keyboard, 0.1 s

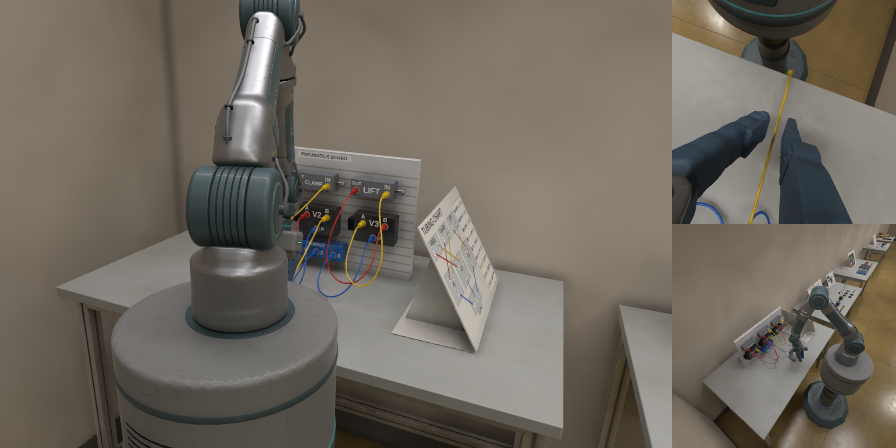R -141 515 1054, -10 95 -29, -94 0 35, 20. Base. Camera 593, 1 31 95, 100 -3 0

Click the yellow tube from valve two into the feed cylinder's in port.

> a2 f9 s3
